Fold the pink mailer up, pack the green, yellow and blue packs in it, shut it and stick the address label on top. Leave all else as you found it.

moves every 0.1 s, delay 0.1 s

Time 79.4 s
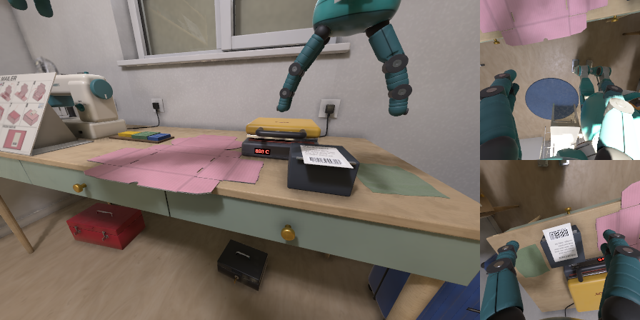C521 R537503314500600500412500548126t500425646i512574647m488574647e594455267 L449473307500600500588501453126t500575645i512426647m488426647e383442291 E529522

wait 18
Rt500501500i500499500m500499500 Lt500499500i500501500m500501500
R500499500t500509500i500491500m500491500 L500499500t500491500i500509500m500509500
R500498500t500512500i500488500m500488500 L500498500t500488500i500512500m500512500
Rt500511500i500489500m500489500 Lt500489500i500511500m500511500
Rt500508499i500490499m500490499 Lt500492500i500511500m500511500
Rt500507500i500489500m500489500 Lt500493500i500511500m500511500
Rt500506500i500489500m500489500 Lt500494500i500511500m500511500
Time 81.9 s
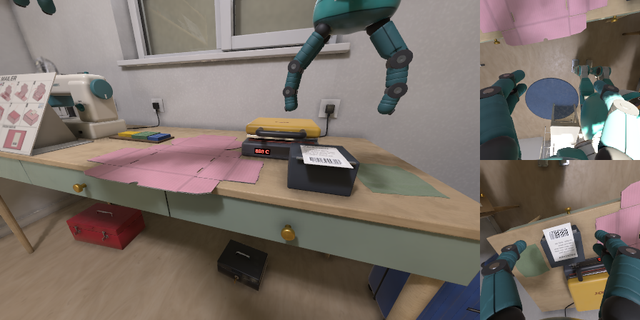C521 R537503314500600500412500548101t500440646i512558647m488558647e594455267 L449472307500600500588500453102t500561646i512442647m488442647e383442291 E529522

Rt500506500i500495500m500495500 Lt500494500i500511500m500511500
R500496500t500507500i500496500m500496500e500504500 L500496500t500494500i500511497m500511497
R500487500501500500500t500503500i500500499m500500499e497506501 L499487499501500500500t500493500i500511493m500511493e500494502
R499477500t500504501i500492500m500492500e494502500 L499479498t500492500i500512487m500512487e501488503
R499473500501500499500t500501500i500498500m500498500e491497499 L499474499501500500500t500491497i500511486m500511486e501482502
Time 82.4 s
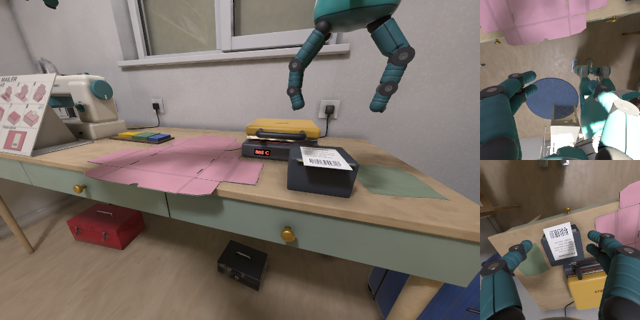C521 R537501314500600501412499548085t500447646i512550646m488550646e593459267 L449471307500600501588501453074t500551646i512460642m488460642e383442291 E529522

R500477499i500498500m500498500e490496498 L499476500501499500500t500491494i500504493m500504493e501479500
R500485500499500500500t500513499i500492500m500492500e491497496 L499483501t500491491i500503496m500503496e499478497
R500496500t500502499i500501500m500501500e491503496 L500493502499500501500t500490487e498482497
R500503500499500500500e495508498 L500501502t500490492e500492500
R500505500i500505500m500505500 Lt500490500i500506497m500506497
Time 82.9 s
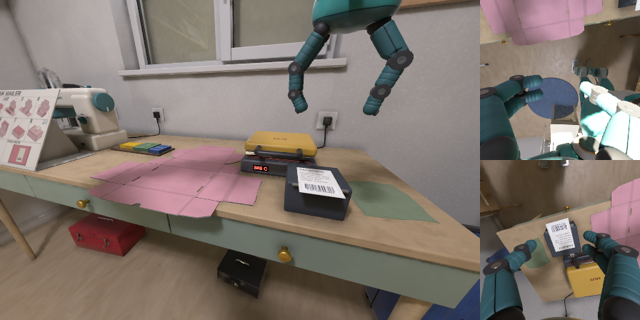C521 R536505312500600501412500547072t500454645i512544647m488544647e587472264 L448475305500600501588501453050t500535634i512469631m488469631e382445289 E529521

Rt500498500 Lt500501500i500500499m500500499
Lt500501496
R500498500 Lt500499498i500502500m500502500
Lt500491497i500508498m500508498
Lt500501499i500499500m500499500 B500503500
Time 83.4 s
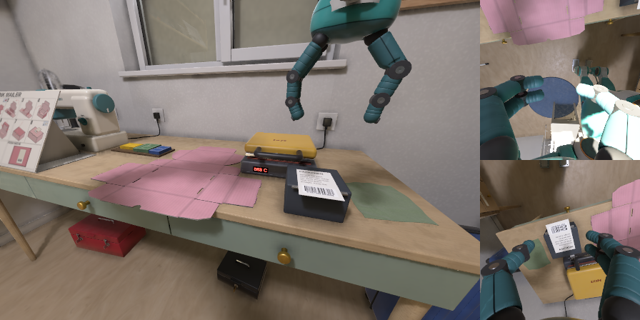C521 R536506312500600500412500547079t500451645i512548647m488548647e587472264 L448475306500600501588501453043t500531631i512471630m488471630e382446290 E529522

Lt500503498i500496501m500496501 B500506500
Lt500505499 B500509500
B499511500
B499514500
B499516500
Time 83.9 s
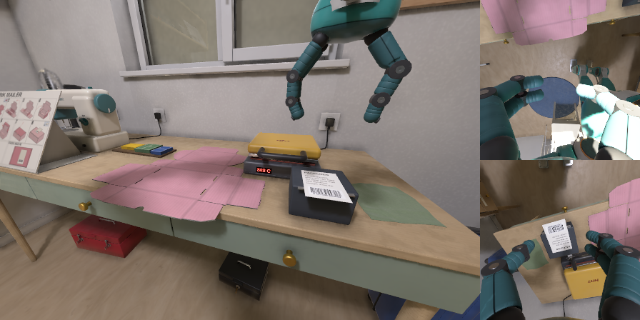C521 R536506312500600500412500547079t500451645i512548647m488548647e586472264 L448475306500600501588501453046t500532630i512469630m488469630e381446290 E529522

B500519500
B500521500
B499523500
B499526500
B499528500
